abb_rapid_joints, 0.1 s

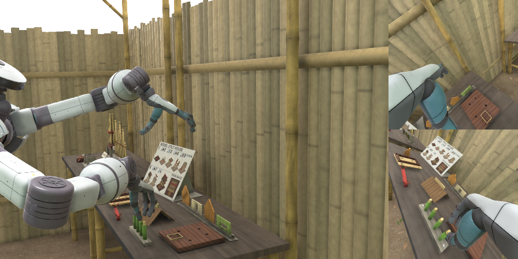R joints 94 53 -81 120 57 -53 28, 648 -73 125, 4 4 -100, 71 71 5, 24, tips 22 35 152, 33 79 154, 9 80 153. L joints 129 22 -82 97 68 -91 74, 759 -77 444, 0 0 -100, -100 0 0, 119, tips 21 44 130, 30 -159 130, 6 -161 132. Torso joints 449. Base. Camera 535 -1655 672, 20 97 -13, 98 -21 -3
T_ROB_R: MoveAbsJ [93.9,52.6,-80.6,120.2,56.9,-52.7,27.6], vmax, fine, tool0;
T_ROB_R: g_MoveTo 24.1;
T_ROB_R: Set_thumb [22.1,35.0,152.0];
T_ROB_R: Set_index [33.4,78.7,153.7];
T_ROB_R: Set_middle [8.6,80.3,153.3];
T_ROB_L: MoveAbsJ [129.0,22.2,-82.5,97.3,67.8,-90.7,73.6], vmax, fine, tool0;
T_ROB_L: g_MoveTo 119.0;
T_ROB_L: Set_thumb [21.2,44.3,130.3];
T_ROB_L: Set_index [30.0,-159.3,130.3];
T_ROB_L: Set_middle [5.6,-160.6,131.9];
Set_torso [449.0];
Set_base [0.0,0.0,0.0];

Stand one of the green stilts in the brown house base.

T_ROB_R: MoveAbsJ [93.8,52.6,-80.6,120.3,56.8,-52.6,27.7], vmax, fine, tool0;
T_ROB_R: g_MoveTo 16.2;
T_ROB_R: Set_thumb [22.5,45.9,149.7];
T_ROB_R: Set_index [32.9,74.8,152.9];
T_ROB_R: Set_middle [8.6,76.9,152.5];
T_ROB_L: Set_thumb [20.7,44.7,130.5];
T_ROB_L: Set_index [29.9,-159.3,130.3];
T_ROB_L: Set_middle [5.7,-160.7,131.8];
Set_base [0.0,0.2,0.0];
